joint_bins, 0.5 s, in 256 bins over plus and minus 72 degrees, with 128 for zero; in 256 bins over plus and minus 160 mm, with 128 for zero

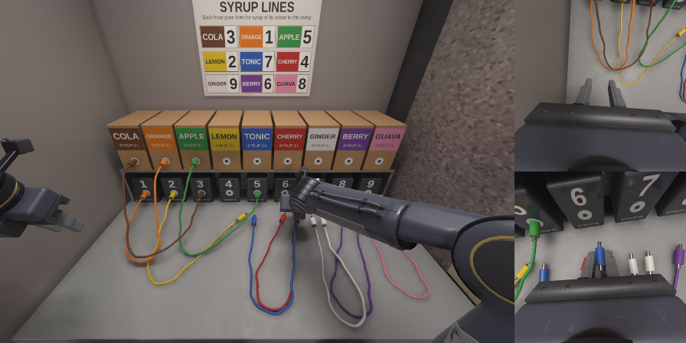R joints -21 22 0 98 -55 39 55, 574 -127 56, 65 -3 -76, -6 -100 0, 16. L joints -29 -21 -23 87 -28 86 -4, 342 387 217, 43 0 -90, 0 -100 0, 30. Torso joints 337. Base. Head 0 31. Camera 62 1 514, 86 0 -52, 0 -100 0

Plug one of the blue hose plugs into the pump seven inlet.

154 130 133 115 149 120 87 1 128 128 128 128 128 128 128 70 128 128 128 128 128 128
